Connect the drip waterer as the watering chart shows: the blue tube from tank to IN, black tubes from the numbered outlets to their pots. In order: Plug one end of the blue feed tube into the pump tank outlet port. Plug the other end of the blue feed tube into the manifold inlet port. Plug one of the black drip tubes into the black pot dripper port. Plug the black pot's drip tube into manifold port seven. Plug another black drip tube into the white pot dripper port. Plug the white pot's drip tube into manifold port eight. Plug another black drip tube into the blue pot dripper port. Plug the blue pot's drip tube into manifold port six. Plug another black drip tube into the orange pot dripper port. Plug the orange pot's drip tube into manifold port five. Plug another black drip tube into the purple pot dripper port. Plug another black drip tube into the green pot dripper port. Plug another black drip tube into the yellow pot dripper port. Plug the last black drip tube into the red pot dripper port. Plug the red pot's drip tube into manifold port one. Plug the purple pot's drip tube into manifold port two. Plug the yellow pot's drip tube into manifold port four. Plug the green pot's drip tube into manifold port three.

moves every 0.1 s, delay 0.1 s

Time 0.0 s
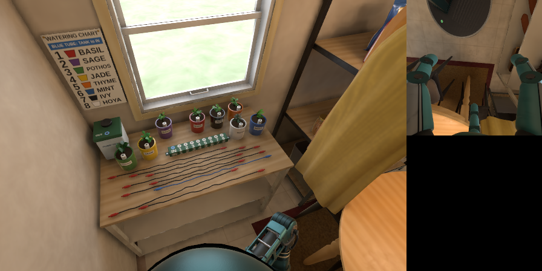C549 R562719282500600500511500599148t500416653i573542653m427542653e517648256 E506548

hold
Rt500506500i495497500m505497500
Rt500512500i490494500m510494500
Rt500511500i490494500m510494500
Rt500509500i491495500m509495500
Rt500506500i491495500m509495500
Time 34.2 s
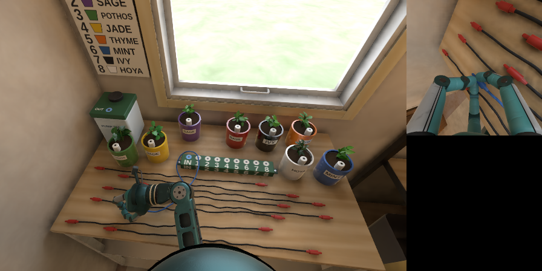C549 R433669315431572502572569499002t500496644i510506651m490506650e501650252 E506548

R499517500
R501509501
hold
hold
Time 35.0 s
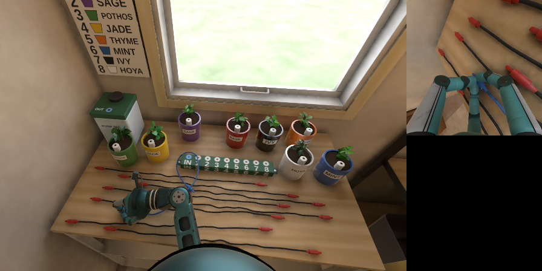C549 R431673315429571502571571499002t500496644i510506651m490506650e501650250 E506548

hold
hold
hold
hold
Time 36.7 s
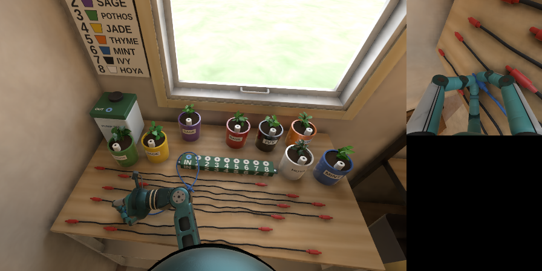C549 R431673315429571502571571499006t500493644i512507650m490506649e501650250 E506548

Rm497502502
R501502500i503502501
R501501500i503502502m497502502
R501498501
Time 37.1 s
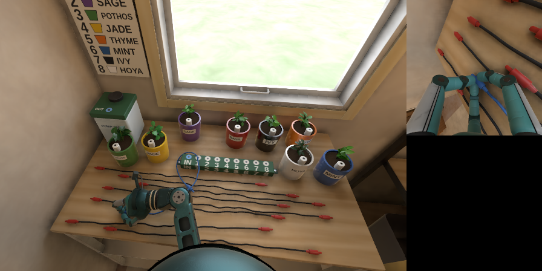C549 R431674315429571502571571499008t500494644i513508650m487507650e501650250 E506548

R501491501
R502478501i502501501
R507469500t500496503i503502500m497501500
R520469500501500500500t500490506i503502501
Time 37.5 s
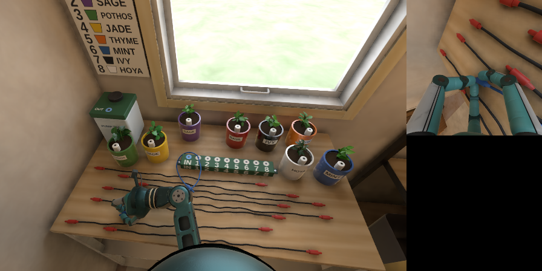C549 R432669315430571502571570499011t500494644i516509652m485509652e501650250 E506548

R528480500t500488507m497502501
R525501499t500490505
R515517499t500493503
R504520499499500499500
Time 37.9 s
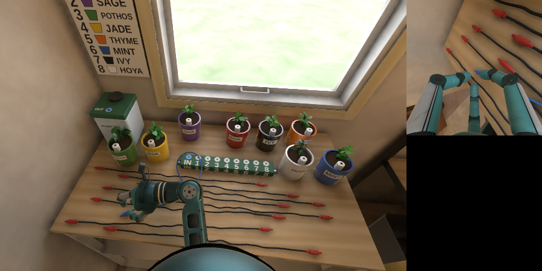C549 R441662315430571503571570499023t500482651i518511652m482510652e502650250 E506548

R498514500
R498507500
Ri501501500
hold
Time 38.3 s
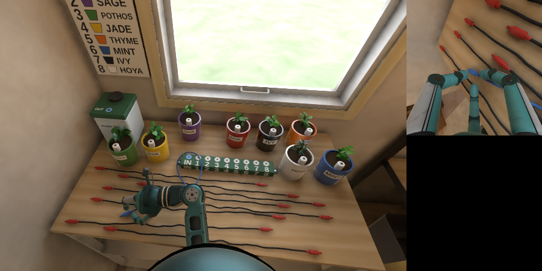C549 R442668315430572502572570499026t500479652i518511652m482511652e502650249 E506548

hold
hold
Rt500499500
hold
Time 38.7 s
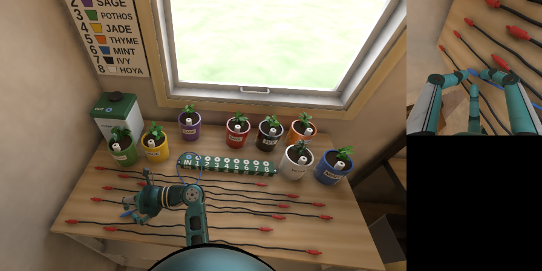C549 R442668315430572502572570499027t500479652i519511652m482511652e502650249 E506548

hold
hold
hold
R499500500500499500500
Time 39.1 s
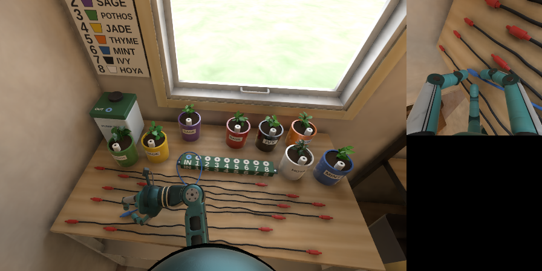C549 R442668315430572502572570499028t500478652i519511652m482511652e502650249 E506548

R497500500500496497500
R495501501500492493500
R493501501501491491500
R493500501501490491500
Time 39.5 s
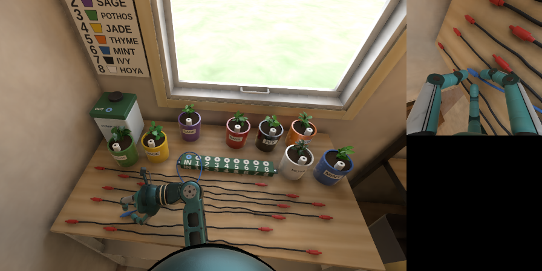C549 R441668315434575498575566503028t500478652i519511652m482511652e501650252 E506548

R493500500501490492500
R493500500500490492500
R493501500500491491500
R493501501501491492500
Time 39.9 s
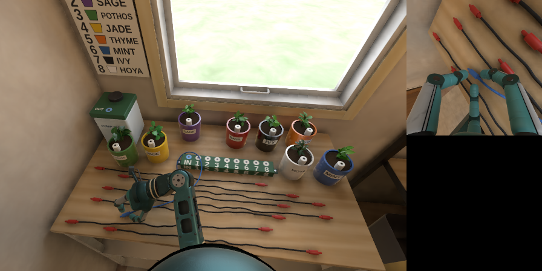C549 R438669315444582491581557515028t500478652i519511652m482511652e499648260 E506548

R493505499501494495500
R493508498
R495508498
R497506499
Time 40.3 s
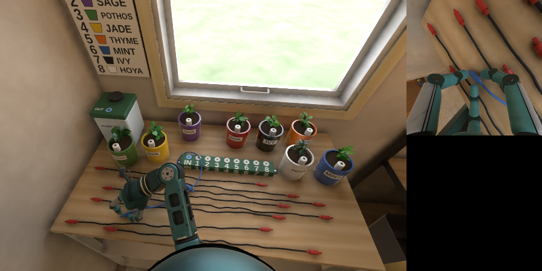C549 R435671314452587487584550523028t500478652i519511652m482511652e496647265 E506548

R498504500
hold
R500500500
hold
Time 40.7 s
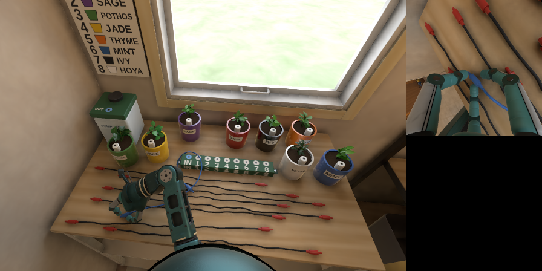C549 R434673314452587487584550523028t500478652i519511652m482511652e496647264 E506548

hold
hold
hold
hold
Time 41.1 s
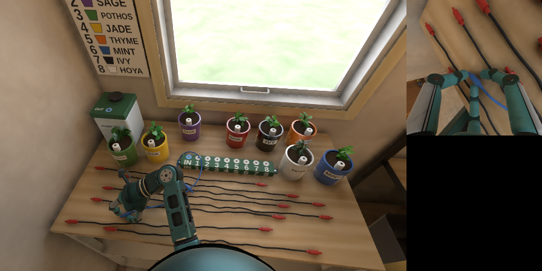C549 R434672314452587487584550523028t500478652i519511652m482511652e496647264 E506548

Rt500503500i497498500m503498500
Rt500508500i492495500m508495500
Rt500511500i490494500m506496500
Rt500504501i495497500m505497500
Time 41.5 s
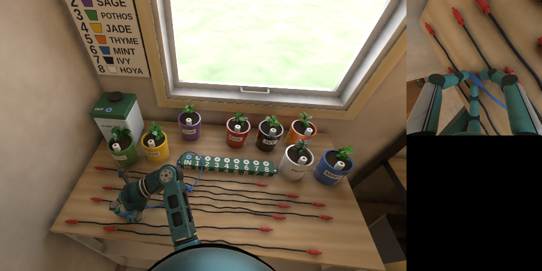C549 R434672314452587487584550523022t500481652i517510653m484509653e496647264 E506548

Rt500504500i499500499m501499499
Rt500503498i493496496m508495496
Rt500512493i482489489m518489489
Rt500519488i472484480m528484480
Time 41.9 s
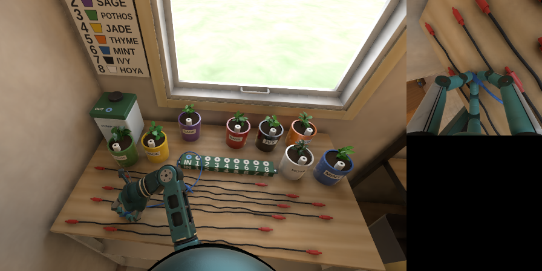C549 R434672314452587487584550523012t500488652i513508653m487508653e496647264 E506548

Rt500523484i464479469m536479469
Rt500517488i463479467m537479466
Rt500514490
Ri467481470m533481470
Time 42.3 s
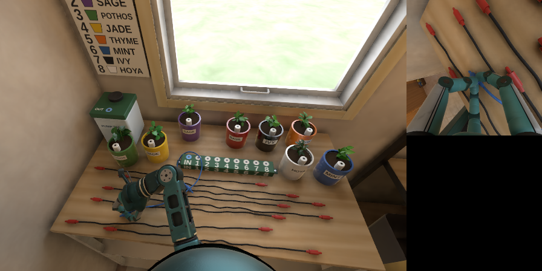C549 R434672314452587487584550523000t500501644i510506651m490506651e496647264 E506548

Rt500509493i469482472m532482472
Rt500508494i470482474m531482474
Ri470483475m530483475
Rt500507495
R500500500i471483476m529483476
R500498500t500505496i473484478m527484478
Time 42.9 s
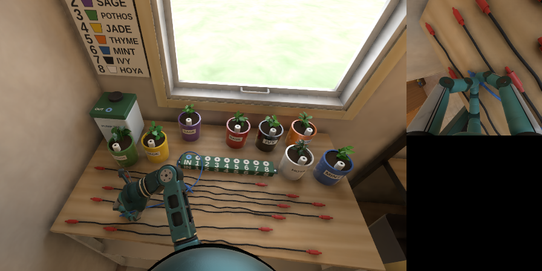C549 R434672314452587487584550523000t500501644i510506651m490506652e496647264 E506548

R500497500499500499500t500501500i480488486m521488486
R500497500t500495503i487492492m513492492
Rt500489506i495497497m505497497
Rt500488506i498499498m502499498
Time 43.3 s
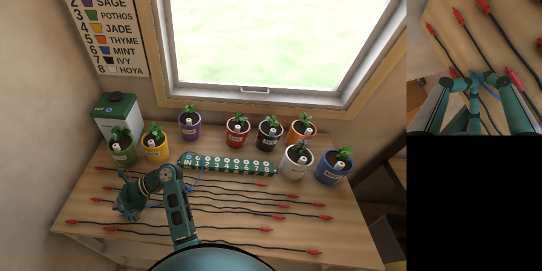C549 R434672314453587486584549522000t500500645i510506652m490506652e496647265 E506548

hold
Rt500499500i492496496m508495496
Rt500513493i479488486m521488486
Rt500524484i467481472m533481472
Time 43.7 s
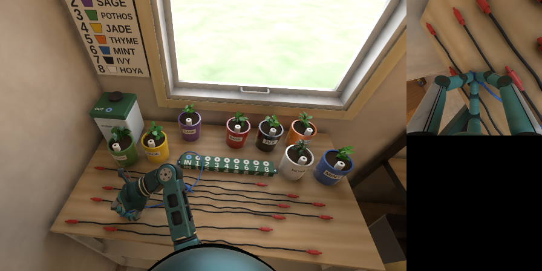C549 R434671314453587486584549522007t500489650i511506651m489506651e496647265 E506548

Rt500524483i463479465m537479465
Rt500514489i465480467m535480467
Rt500506496i470483476m530483476
Rt500501499i477487483m523486483
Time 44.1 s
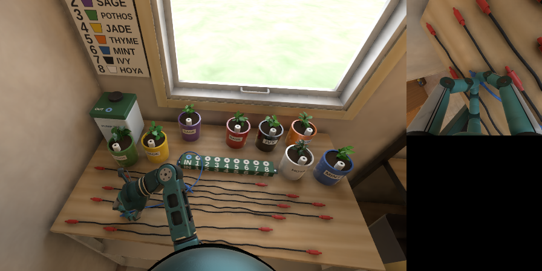C549 R434671314452587486584549522001t500502644i510506652m490506652e496647265 E506548

Rt500495503i484491490m516491490
Rt500490505i492495495m508495495
Rt500487507i497498499m503498499
hold
Rt500498501i493496496m507496496
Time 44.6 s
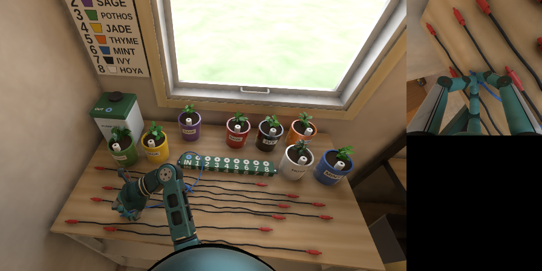C549 R434671314452587486584549522004t500494648i510506652m489506652e496647265 E506548

Rt500510495i483490489m517490489
Rt500506496i488493492m512493492
R500499500t500492501i500500497m500500497
R500498500t500480505i510506500m490506500
